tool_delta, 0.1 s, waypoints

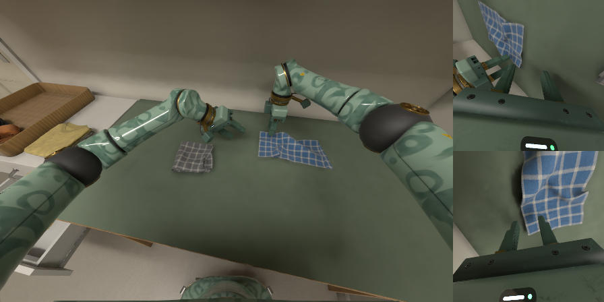R 181 413 462, -2 100 -5, -12 -6 -99, 37. L 34 381 407, 72 67 16, -69 68 25, 50. Base. Head 0 50. Camera 1252, 0 77 64, 100 0 0

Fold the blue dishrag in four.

R500499515 L500500500500500500500 B500500501 E501499
